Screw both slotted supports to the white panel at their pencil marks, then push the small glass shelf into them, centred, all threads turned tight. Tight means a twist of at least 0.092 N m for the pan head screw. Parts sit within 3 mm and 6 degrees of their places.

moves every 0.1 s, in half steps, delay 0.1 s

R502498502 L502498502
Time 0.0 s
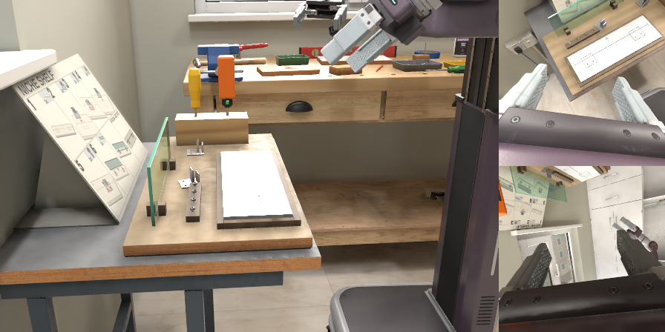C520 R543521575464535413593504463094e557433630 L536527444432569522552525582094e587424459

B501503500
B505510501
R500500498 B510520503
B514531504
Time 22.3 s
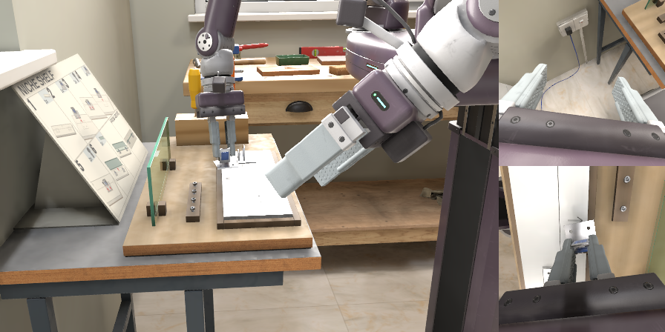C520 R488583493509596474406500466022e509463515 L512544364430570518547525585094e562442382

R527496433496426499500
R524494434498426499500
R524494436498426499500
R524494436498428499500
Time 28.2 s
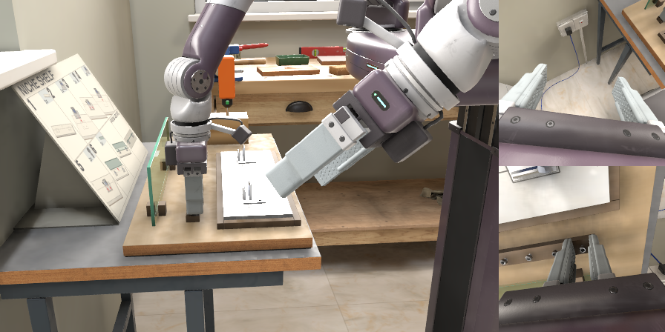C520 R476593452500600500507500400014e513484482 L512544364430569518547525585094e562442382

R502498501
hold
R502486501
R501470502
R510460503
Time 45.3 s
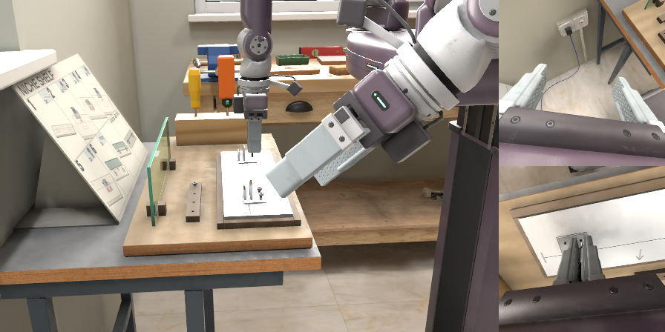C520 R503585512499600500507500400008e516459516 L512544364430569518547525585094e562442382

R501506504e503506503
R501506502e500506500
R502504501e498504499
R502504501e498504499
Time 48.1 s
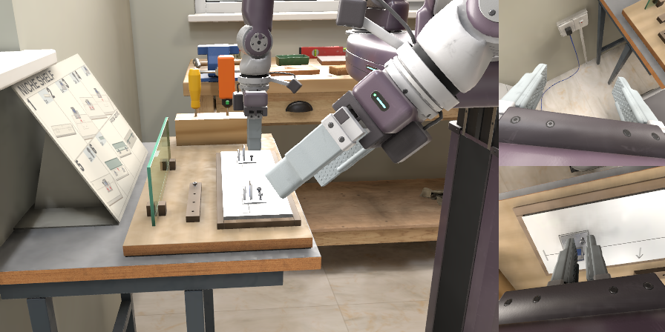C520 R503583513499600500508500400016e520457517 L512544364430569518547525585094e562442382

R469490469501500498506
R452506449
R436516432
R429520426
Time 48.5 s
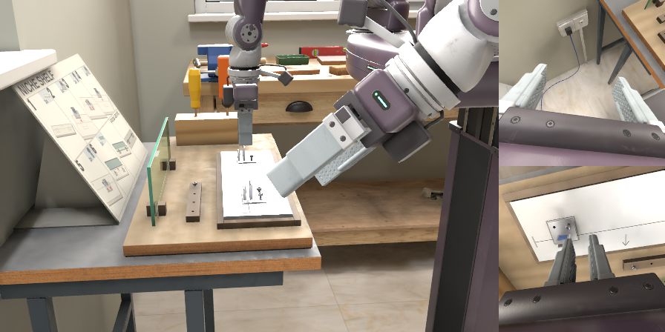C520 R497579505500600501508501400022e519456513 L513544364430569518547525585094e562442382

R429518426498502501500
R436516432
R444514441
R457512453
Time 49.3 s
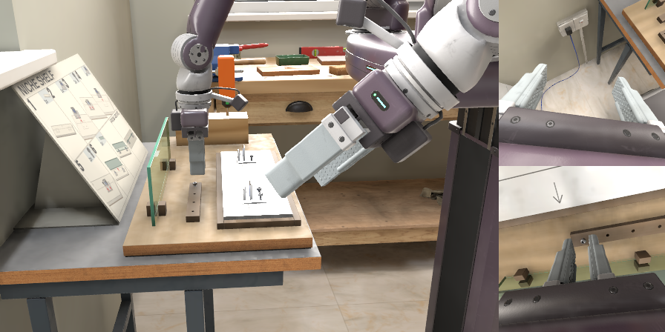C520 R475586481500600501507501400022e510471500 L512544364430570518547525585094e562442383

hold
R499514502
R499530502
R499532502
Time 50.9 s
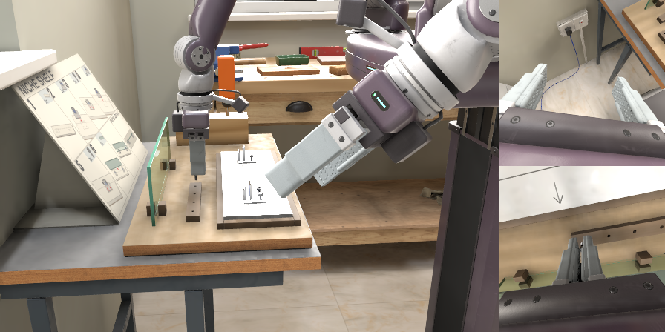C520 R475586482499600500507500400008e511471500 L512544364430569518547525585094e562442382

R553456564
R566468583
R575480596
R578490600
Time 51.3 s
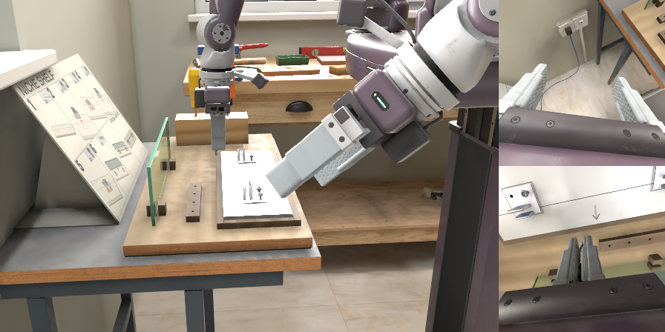C520 R487577497499600499507499400008e516459508 L512544364430569518547525585094e562442382

R573498595
R562502577
R546506558
R529518539
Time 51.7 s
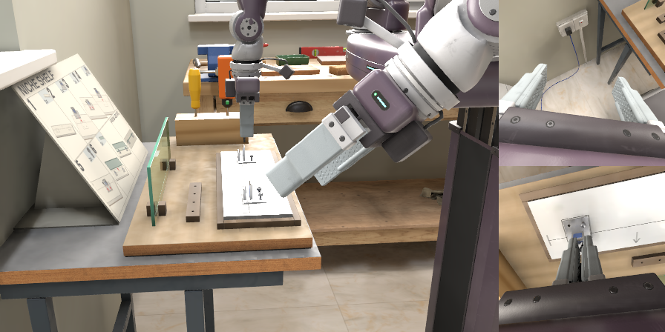C520 R500577515500600499507499400008e521453519 L512544364430569518547525585094e562442382

R514530523
R507536512
R503534505
R501520502
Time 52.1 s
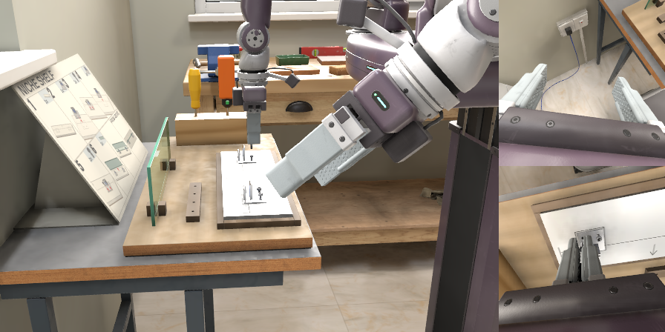C520 R503584519500600500507500400008e519457522 L512544364430569518547525585094e562442382

hold
hold
hold
R499504502
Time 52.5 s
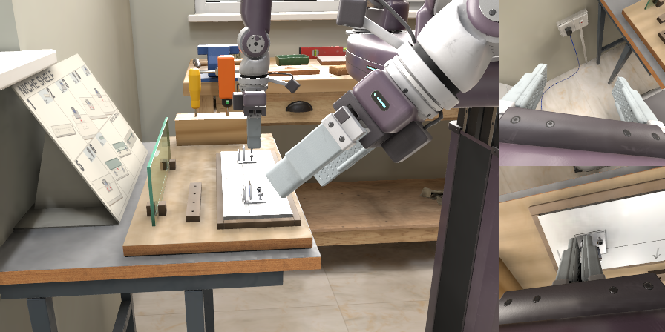C520 R503585519500600500507500400008e517459522 L512544364430569518547525585094e562442382

R498508501
R499508502499498502500
R501506502
R502504501500500500500
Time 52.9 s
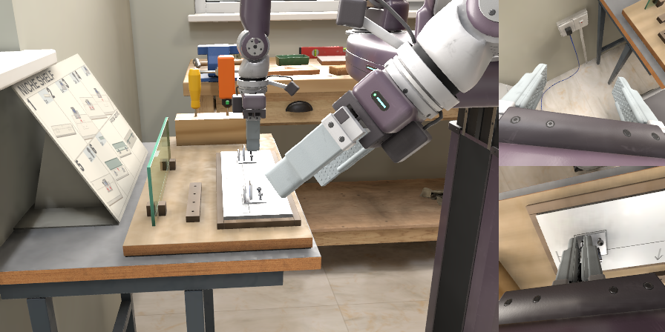C520 R503587519499600500508500400008e517461522 L512544364430569518547525585094e562442382

R502504501
R501504502
R501504502e506506502 Le500498500
R501504502
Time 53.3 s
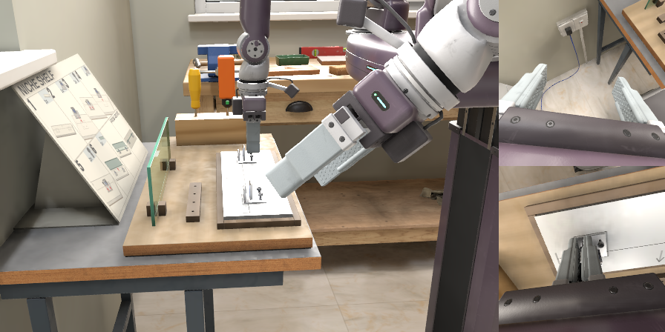C520 R503588519500600500508500400008e516462521 L512544364430569518547525585094e562442382

R501504502
R501504502
hold
hold
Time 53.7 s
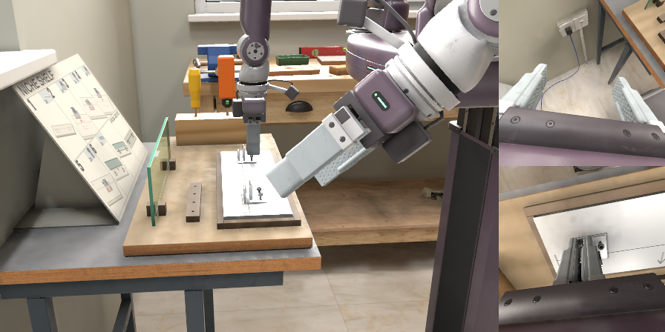C520 R503589519500600500508500400008e516463522 L512544364430569518547525585094e562442382

hold
hold
hold
R501498502
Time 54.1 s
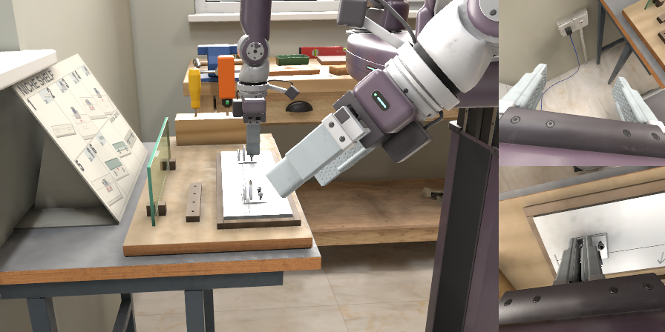C520 R503589519500600500508500400008e517463522 L512544364430569518547525585094e562442382

hold
R501500502
hold
hold
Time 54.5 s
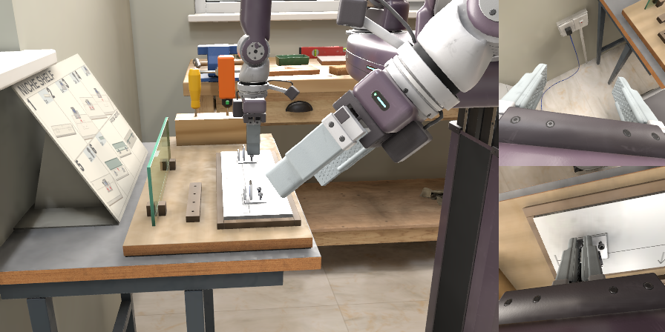C520 R503589519500600500508500400008e516463522 L512544364430569518547525585094e562442382

hold
hold
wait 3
R501500502500500500510
R501500502500500500508
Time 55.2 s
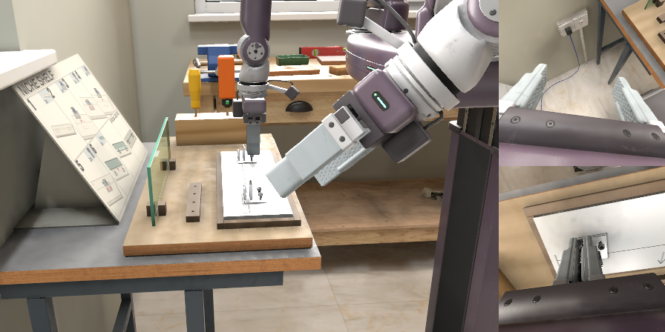C520 R503589519500600500508500400008e516463522 L512544364430569518547525585094e562442382

hold
hold
hold
R502482501
R501462502
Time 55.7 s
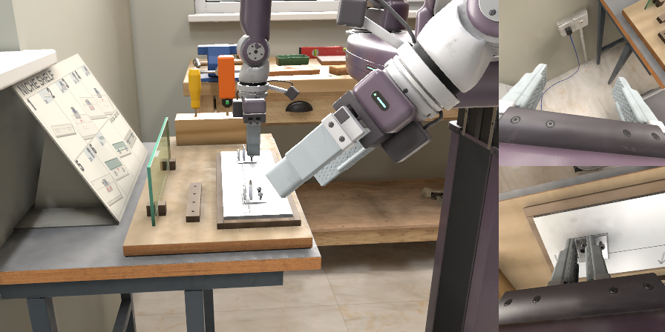C520 R503589519500600500508500400016e516463522 L512544364430569518547525585094e562442382

R501446504
R500436508
R495422526
R492410545500500500540
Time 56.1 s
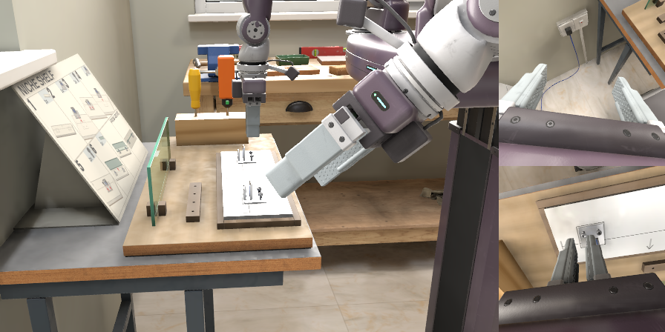C520 R502576520499600500508500400016e522454523 L512544364430569518547525585094e562442382

R488402557500500500540
R487398563501500498540
R486398567501500498524
R485400569
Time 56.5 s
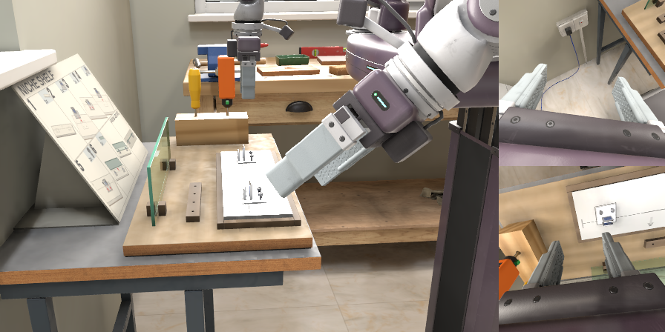C520 R500558530499600499508499400056e533439531 L512544364430569518547525585094e562442382

R485418569
R483440568
R483460560
R487476546502500499500
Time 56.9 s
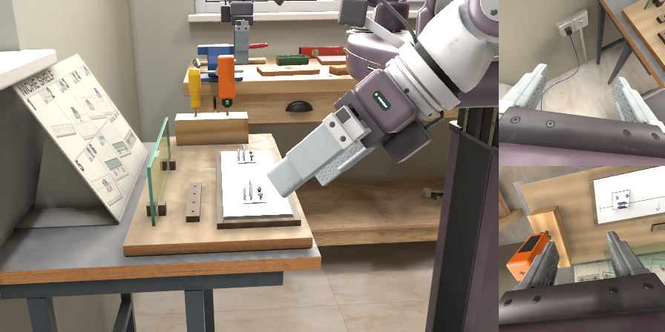C520 R495539546499600499508499400070e542431536 L513544364430569518547525585094e562442382

R485484548
R481486561
R477492575
R471500581
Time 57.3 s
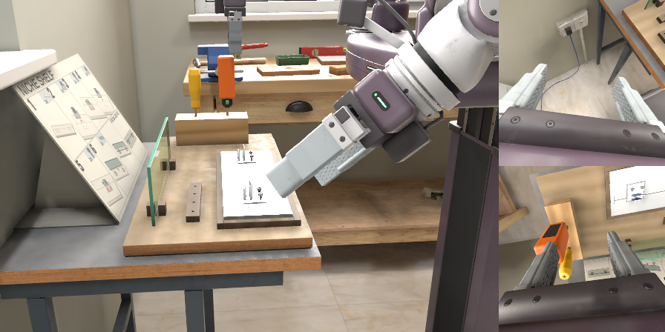C520 R491536557500600499508499400070e541431540 L512544364430569518547525585094e562442382

R475506568
R482506549
R492504529
hold
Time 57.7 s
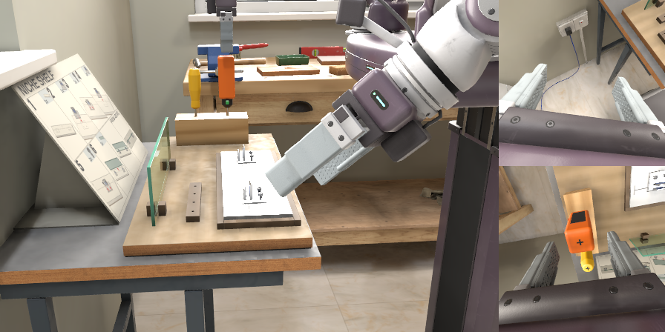C520 R486537570500600499508499400070e535434547 L512544365430569518547525585094e562442382

R501500502502500501500
hold
hold
R500510500
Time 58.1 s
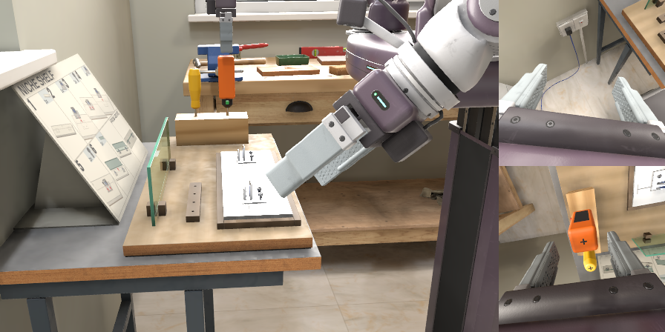C520 R486537570500600500508500400070e534435548 L512544364430569518547525585094e562442382

R498526499500502500500
R499546498
R498560499500502500500
R500564500
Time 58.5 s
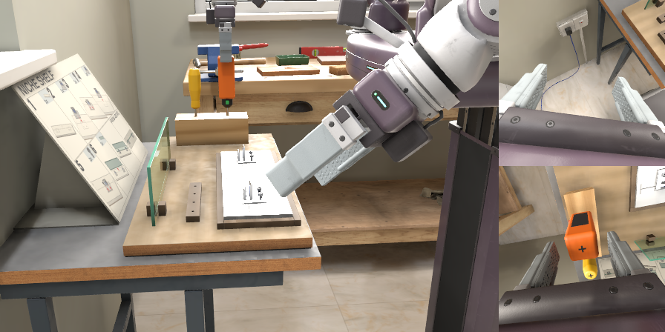C520 R485545570500600500507500400070e532438549 L512544364430569518547525585094e562442382

R502564501
R502554501
R502538501
R502520501
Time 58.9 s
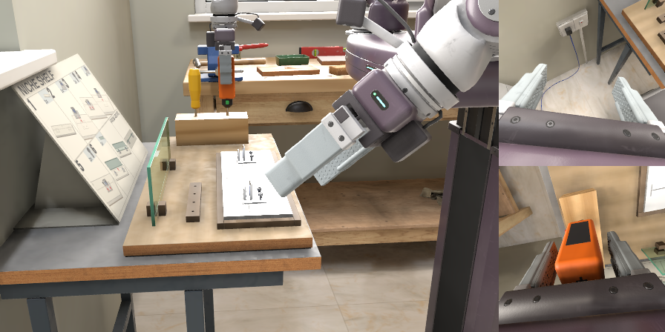C520 R485557570500600500506500400070e525445551 L512544365430569518547525585094e562442382

hold
hold
R501498502500500500460
R501500502500500500460
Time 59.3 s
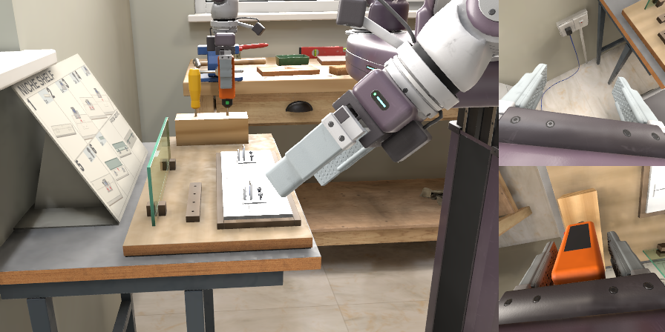C520 R485559570500600500506500400070e524446552 L512544365430569518547525585094e562442382

R502500501500500500460
R502500501500500500490
R501498502500500500490
R501490502500500500490
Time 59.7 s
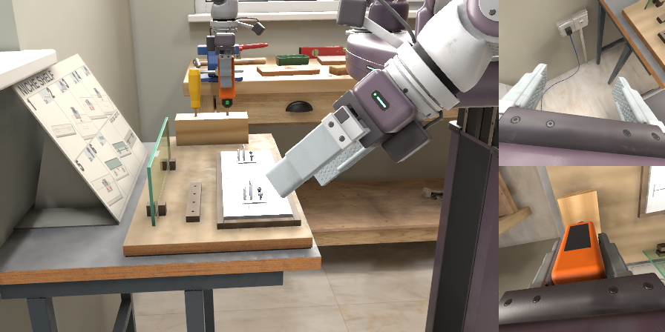C520 R485559569500600500506500400047e524446552 L512544364430569518547525585094e562442382

R501480502
R502460501
R504440501
R504426501
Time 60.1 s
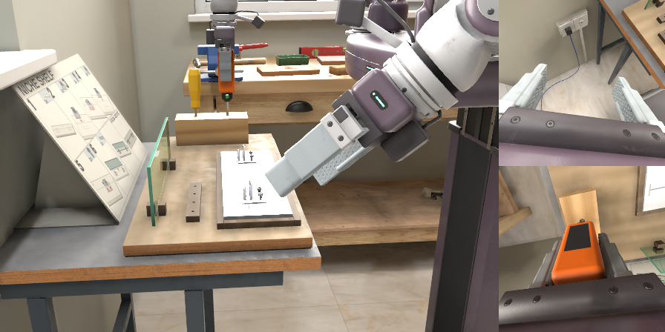C520 R485553570500600500506500400046e526444551 L512544365430570518547525585094e562442382

R502424501
R504442495
R506468487
R510488470
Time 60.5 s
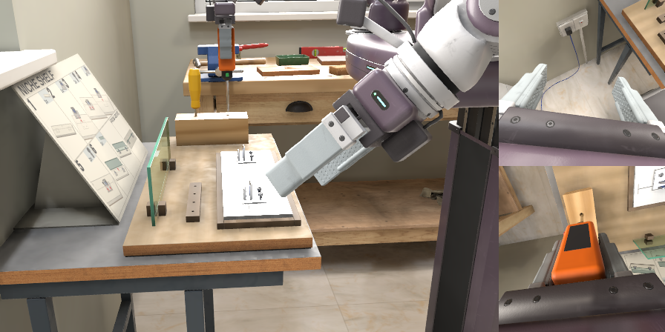C520 R486540569500600500506500400046e532437548 L512544365430569518547525585094e562442382

R517498447
R526502422499498502500
R531504405
R533506395
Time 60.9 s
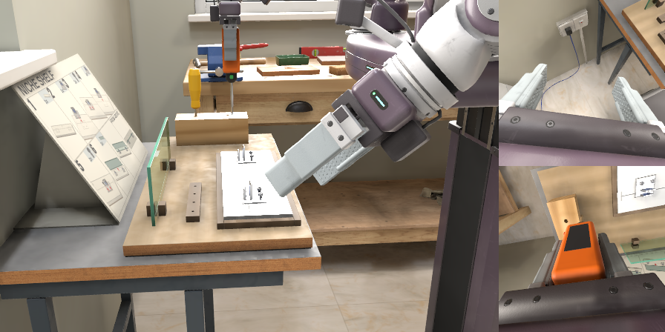C520 R490541555499600501507501400046e536434542 L512544365430570518547525585094e562442382

R534506391
R536510394
R535514398
R528516414
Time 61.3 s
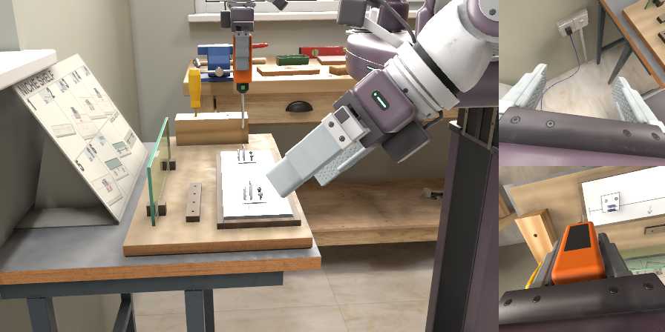C520 R497543532499600501507502400046e541431532 L512544364430570518547525585094e562442382

R521518433
R516522457
R510524478
R504516493
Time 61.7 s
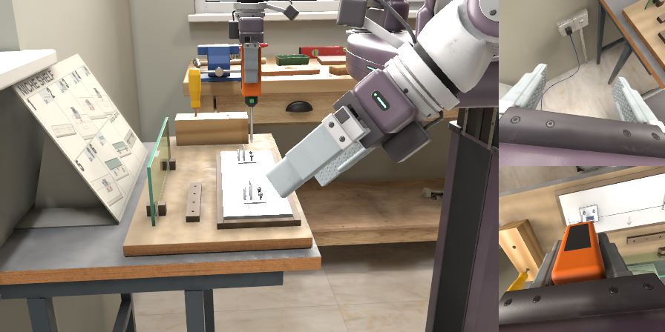C520 R502548519500600501507501400046e541432526 L512544364430569518547525585094e562442382

hold
R501498502
R501498502
hold
hold
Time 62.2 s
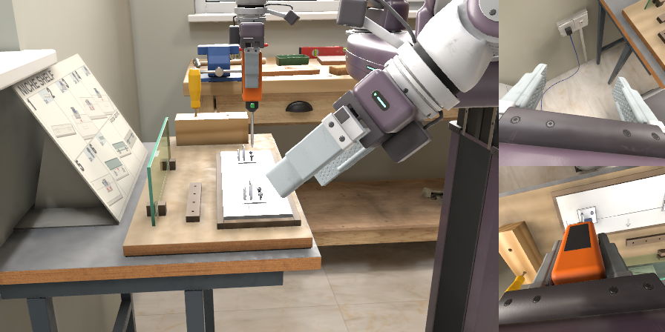C520 R502550519500600500507500400046e539434525 L512544364430569518547525585094e562442382

hold
R499502504
R497504503
R497504503
R499504502
R501504502
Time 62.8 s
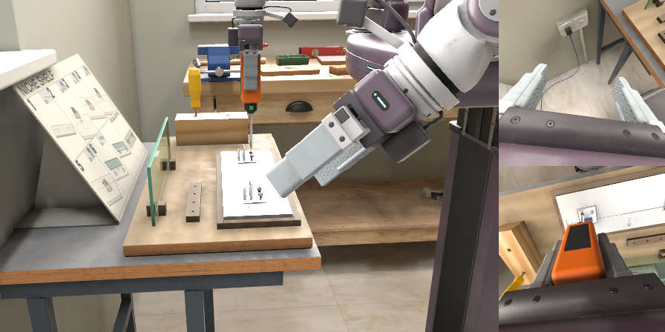C520 R501551519500600500507500400046e538434525 L512544364430569518547525585094e562442382

R501504502
R501506502
R502506501
R502506501
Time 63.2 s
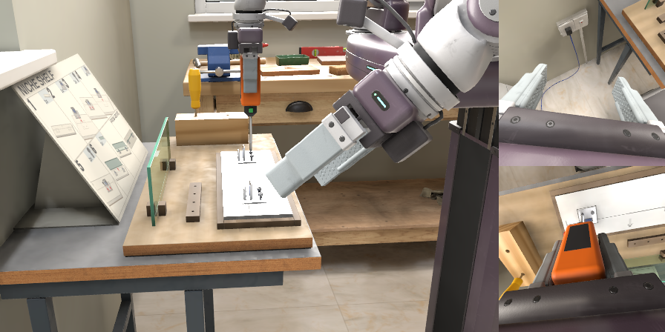C520 R501552519500600500507500400046e537435525 L512544364430569518547525585094e562442382

R501508502498498499500
hold
hold
R501510502
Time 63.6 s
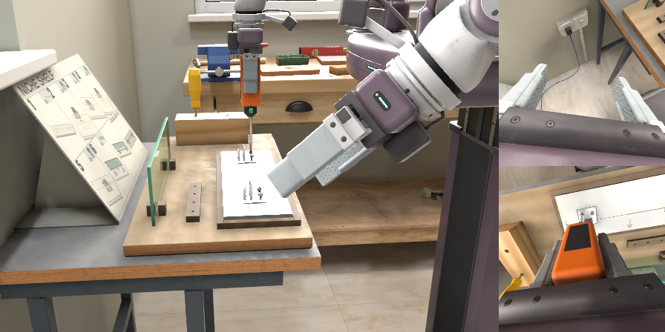C520 R501553519500600500508500400046e536436525 L513544364430569518547525585094e562442382

hold
hold
R501510502
hold
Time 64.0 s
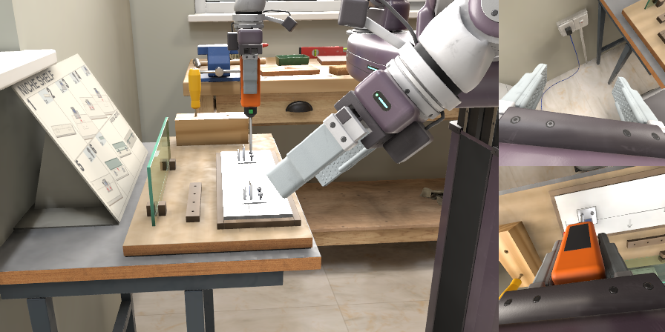C520 R501553519500600500508500400046e536436525 L513544364430569518547525585094e562442382

R502510501
hold
R501510502
hold
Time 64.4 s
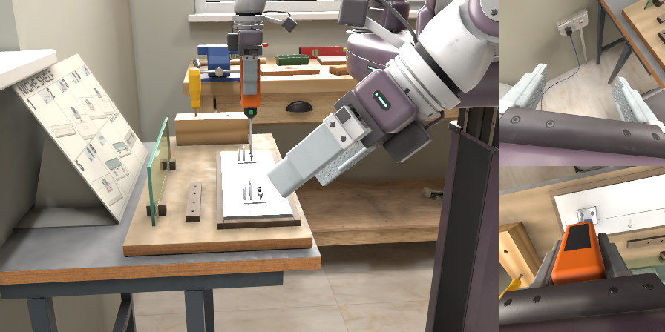C520 R501553519500600500508500400046e536436525 L513544364430569518547525585094e562442382

R503510503
hold
hold
R501510502
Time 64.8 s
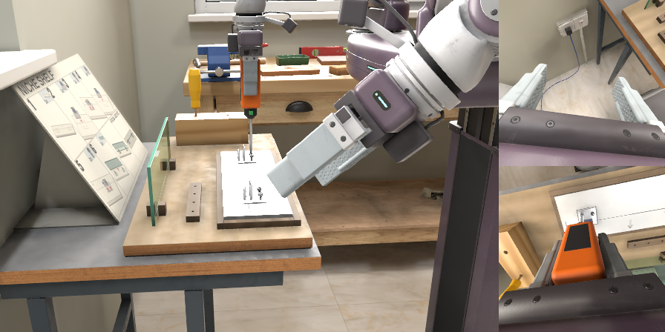C520 R501554519500600500508500400046e536436525 L513544364430569518547525585094e562442382

hold
hold
R501510502
hold
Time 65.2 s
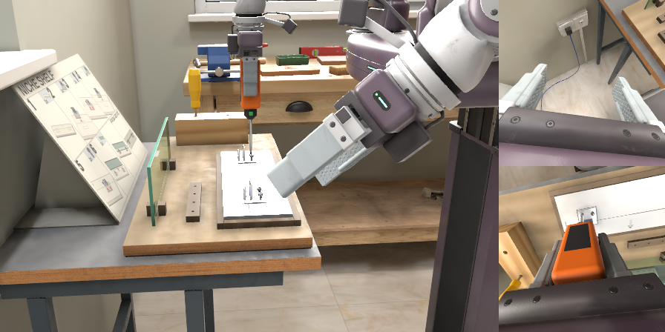C520 R501554519500600500508500400046e535436525 L513544364430569518547525585094e562442382

hold
R502510501
hold
R503510503
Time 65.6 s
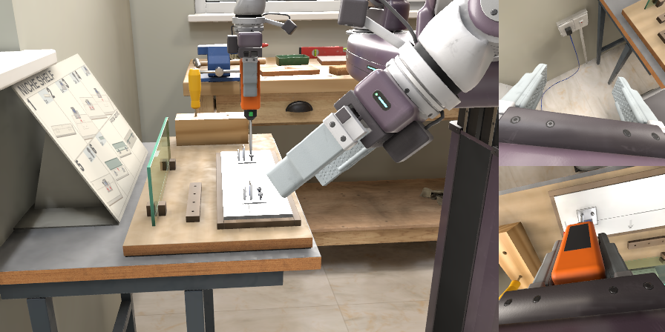C520 R501554519500600500508500400046e535437525 L513544364430569518547525585094e562442382

hold
R501510502
hold
hold
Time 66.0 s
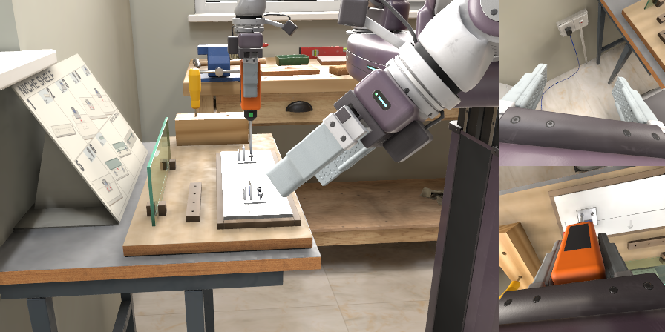C520 R501555519500600499508499400046e535437525 L513544364430569518547525585094e562442382

R501510502
hold
R501510502
hold
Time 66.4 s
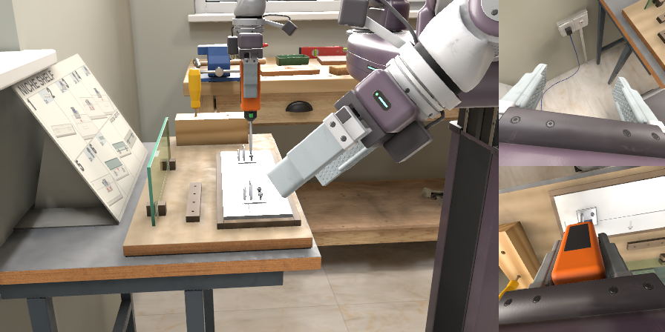C520 R501555519500600500510500400047e535437525 L513544364430569518547525585094e562442382

R501512502
hold
hold
hold
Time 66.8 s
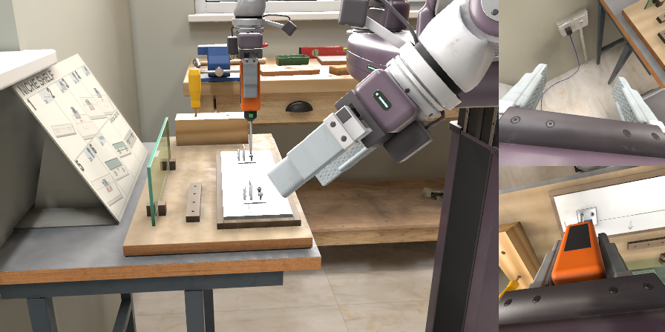C520 R501555519500600500509500400046e534437525 L513544364430569518547525585094e562442382

hold
hold
R503506503500502500500
R503502503500500500500
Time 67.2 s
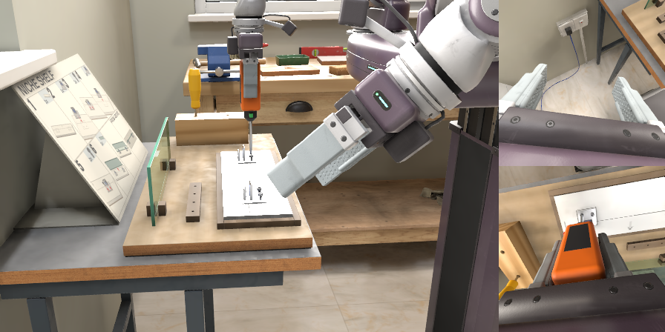C520 R501555519500600500510500400046e535437525 L513544364430569518547525585094e562442382

R501498502500498500500
R501494502
R503488503502498501500
R503480503
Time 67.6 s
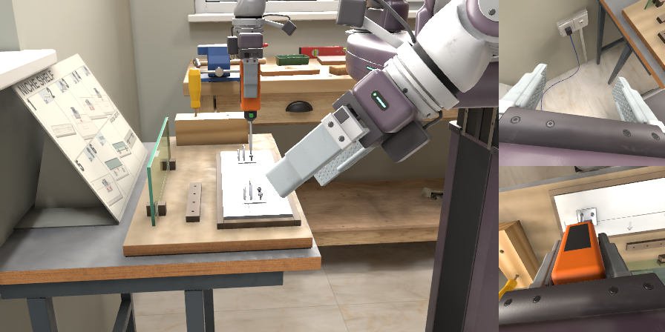C520 R501555519500600499511499401046e535437525 L512544364430569518547525585094e562442382

R502476501
R502478494
R502484484498504499500
R503492476498506499500
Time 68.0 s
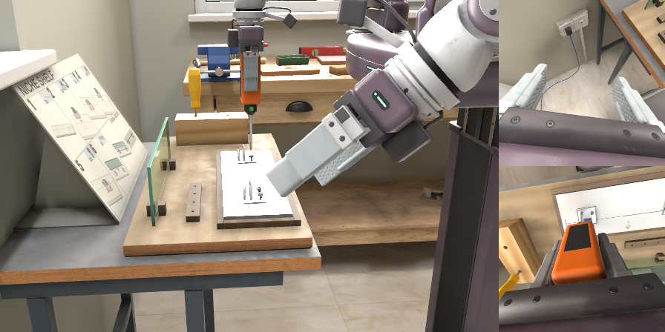C520 R501551518500600501512501401046e538434525 L512544364430569518547525585094e562442382

R503496476500506500500
R503498480
R503498488
hold
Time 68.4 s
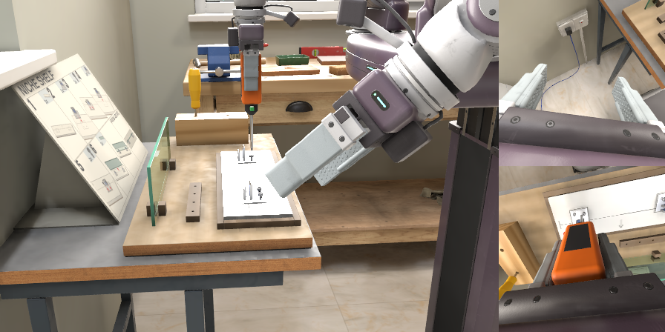C520 R501550513500600501508501400046e538434522 L512544364430569518547525585094e562442382

R501498502
hold
hold
hold
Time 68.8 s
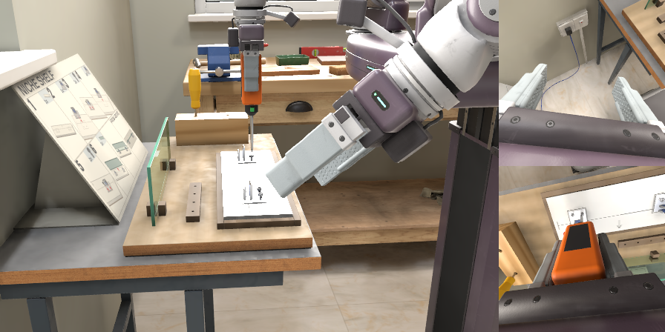C520 R501550513500600500508500400046e538434522 L512544364430569518547525585094e562442382

R501500502
R502502501500502500500
R502504501
R501506502
R501506502
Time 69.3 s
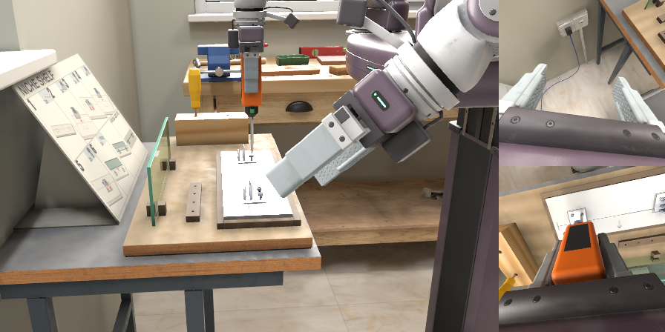C520 R501551512500600501507501400046e538435522 L512544364430569518547525585094e562442382

R501506502
R501506502
R501508502
hold
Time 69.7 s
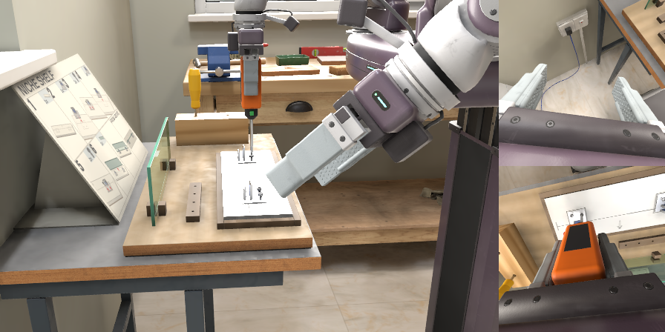C520 R501552512500600500507500400046e537436522 L513544364430569518547525585094e562442382

R503510503
hold
R501510502
R501510502
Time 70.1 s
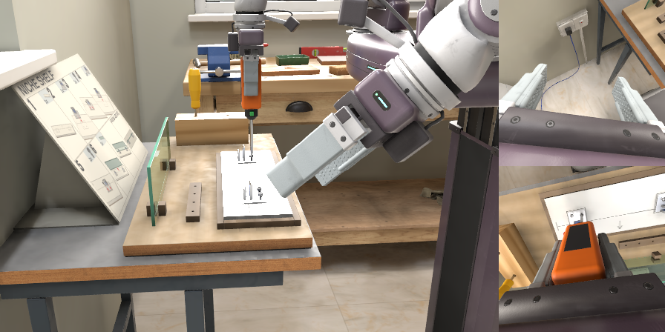C520 R501552512500600500507500400046e537436522 L513544364430569518547525585094e562442382

hold
R503510503
R503510503
R501510502
